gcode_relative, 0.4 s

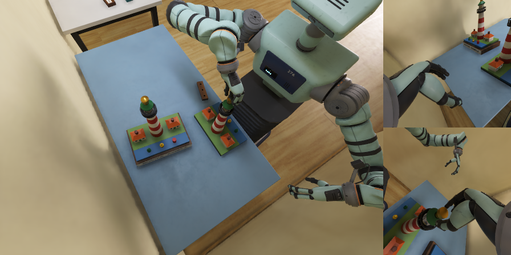R 408 -34 302, 0 0 -100, 21 98 0, 21, tips 12 16 104, 12 62 105, 6 36 62. L 412 334 221, -13 -41 -90, -96 30 0, 59, tips 12 -4 104, 18 -76 105, 4 -75 105. Base. Camera 749 113 819, -29 -27 -92, -76 65 5

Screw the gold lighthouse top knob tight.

T1 G91 G1 X0.3 Y0.7 Z0.0 A0.0 B-0.1 C28.7 S0.0
T1 M100 (thumb) 1.3 12.7 0.0
T1 M100 (index) 1.0 -9.6 0.1
T2 G91 G1 X0.1 Y0.5 Z-0.2 A0.0 B0.0 C0.0 S59.6
